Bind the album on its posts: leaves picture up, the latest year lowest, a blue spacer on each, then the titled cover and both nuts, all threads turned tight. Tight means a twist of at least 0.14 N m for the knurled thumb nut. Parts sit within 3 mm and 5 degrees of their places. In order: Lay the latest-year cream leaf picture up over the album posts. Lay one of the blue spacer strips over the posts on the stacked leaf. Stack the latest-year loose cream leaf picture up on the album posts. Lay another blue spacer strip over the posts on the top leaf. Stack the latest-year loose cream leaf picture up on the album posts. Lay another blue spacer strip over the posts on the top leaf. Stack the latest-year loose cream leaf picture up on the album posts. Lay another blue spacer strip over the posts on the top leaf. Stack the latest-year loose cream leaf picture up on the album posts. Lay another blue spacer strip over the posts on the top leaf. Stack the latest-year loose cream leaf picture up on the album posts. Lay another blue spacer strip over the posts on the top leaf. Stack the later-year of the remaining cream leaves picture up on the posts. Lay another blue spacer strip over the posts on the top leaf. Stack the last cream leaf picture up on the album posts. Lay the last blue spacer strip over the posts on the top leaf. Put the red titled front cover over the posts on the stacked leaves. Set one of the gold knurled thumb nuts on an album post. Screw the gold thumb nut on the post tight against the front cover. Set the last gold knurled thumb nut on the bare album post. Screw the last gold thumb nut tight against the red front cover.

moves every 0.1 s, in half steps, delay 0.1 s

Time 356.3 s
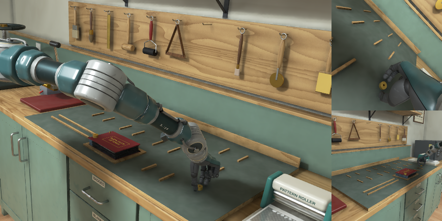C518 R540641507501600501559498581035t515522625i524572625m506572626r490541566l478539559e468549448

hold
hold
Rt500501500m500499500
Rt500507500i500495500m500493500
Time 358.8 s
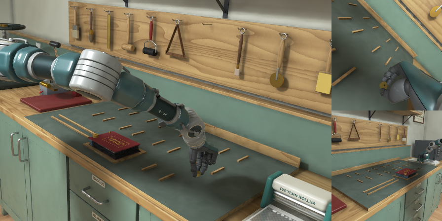C518 R538629509501600501559498581014t515531625i524561625m506559625r490542556l478542551e466542445

Rt501513497i499495499m500495498
Ri499494499
hold
Ri499493498
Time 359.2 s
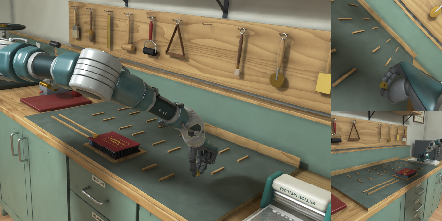C518 R538629509501600501559498581014t516532625i524561626m506559625r490542556l478542551e466542445

R497498503t501511497i499494498
Rt501510497
Ri499495498m500496498
Rt500509497
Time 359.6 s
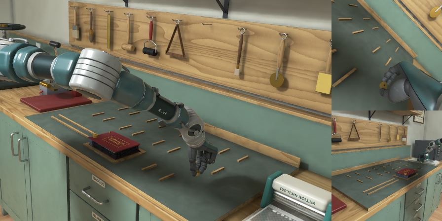C518 R537629509501600501559498581014t516531625i523561625m506559625r490542556l478542551e466542445

Rt500510497
R495494504t501512497i499494498m500495498
R490474509500498500500t501513497
R477458521500496500500r500501500
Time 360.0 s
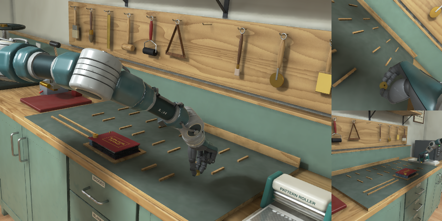C518 R537628510501600501559498581014t516531625i523561625m506559625r490542556l478542551e466541444

R447462548500492500500
R420478577500484500500
R401492597500480500500
R396498603500480500500
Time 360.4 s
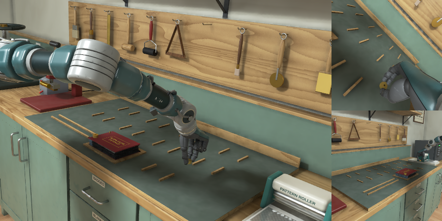C518 R528622518501600501553498584014t516531625i523561625m506559625r490543556l478542551e465536445

R391500606500480500500t501511497
R391498606502480501500
R391498606502478501500
R393498604502478501500
